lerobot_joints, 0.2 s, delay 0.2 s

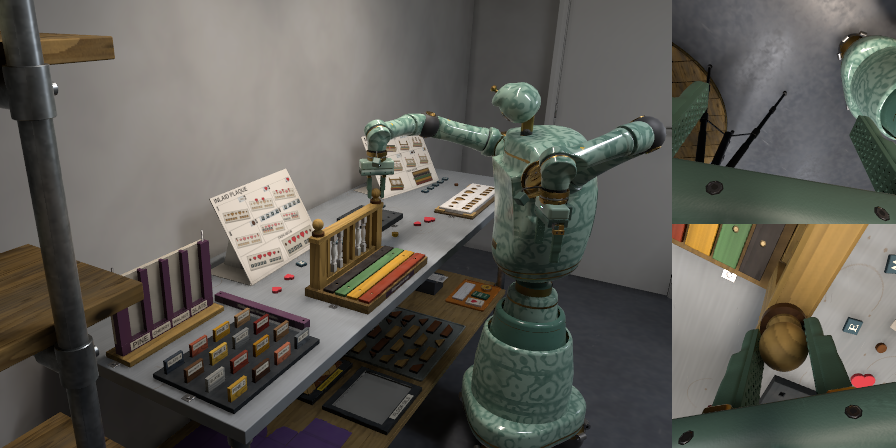R joints 116 4 -101 60 -106 109 -80, 571 -12 226, 0 1 -100, 99 17 0, 32. L joints 53 147 -56 117 152 -92 5, 175 564 275, 0 1 -100, 0 -100 -1, 110. Torso joints 282. Base. Camera 663 1927 839, 2 -94 -35, -100 -2 0
{"right_j1.pos": 116.3, "right_j2.pos": 3.5, "right_j3.pos": -100.8, "right_j4.pos": 59.7, "right_j5.pos": -105.8, "right_j6.pos": 109.3, "right_j7.pos": -80.5, "right_grip.pos": 29, "left_j1.pos": 53.5, "left_j2.pos": 147.0, "left_j3.pos": -56.1, "left_j4.pos": 117.2, "left_j5.pos": 152.4, "left_j6.pos": -91.8, "left_j7.pos": 5.1, "left_grip.pos": 100, "t1.pos": 281.6, "forward.pos": 0.0, "left.pos": 0.0, "turn_left.pos": 0.0}

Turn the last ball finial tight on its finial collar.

{"right_j1.pos": 114.5, "right_j2.pos": 3.4, "right_j3.pos": -97.4, "right_j4.pos": 59.3, "right_j5.pos": -110.7, "right_j6.pos": 112.6, "right_j7.pos": -31.3, "right_grip.pos": 23, "left_j1.pos": 53.5, "left_j2.pos": 147.0, "left_j3.pos": -56.0, "left_j4.pos": 117.1, "left_j5.pos": 152.6, "left_j6.pos": -91.8, "left_j7.pos": 5.0, "left_grip.pos": 100, "t1.pos": 280.9, "forward.pos": 0.0, "left.pos": 0.1, "turn_left.pos": 0.0}
